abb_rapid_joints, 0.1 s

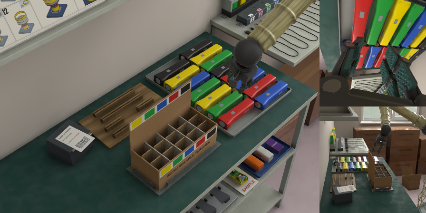R joints 136 43 35 117 -88 -79 4, 675 -352 982, 9 -44 -89, 81 -49 32, 44. Torso joints 603. Base. Camera 600 983 2108, 19 -70 -69, -97 -26 -1
MoveAbsJ [135.8,43.4,35.4,117.0,-87.8,-79.4,3.7], vmax, fine, tool0;
g_MoveTo 44.1;
Set_torso [603.2];
Set_base [0.0,0.0,0.0];

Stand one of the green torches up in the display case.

MoveAbsJ [128.8,43.3,36.4,108.5,-81.2,-77.6,-6.7], vmax, fine, tool0;
Set_base [-0.1,0.0,0.0];
